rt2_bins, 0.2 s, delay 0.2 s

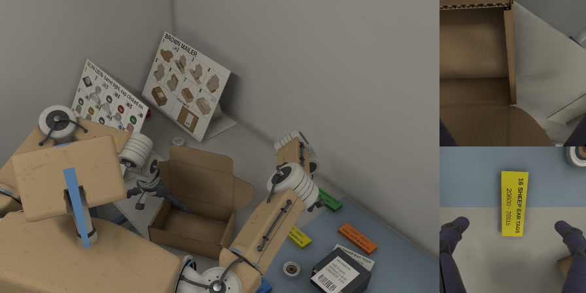R 518 -366 879, -1 1 -100, -83 56 1, 110, tips 0 -64 147, 0 62 147. L 427 46 888, 25 -1 -97, 1 100 0, 126, tips 0 102 127, 0 -102 129. Base. Camera -470 -447 1983, 72 24 -65, 31 -95 0

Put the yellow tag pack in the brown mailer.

0 128 128 128 128 128 128 54 128 128 129 128 128 128 128 128 128 128 128 128 0 128 128 128 128 128 128 128 128 128
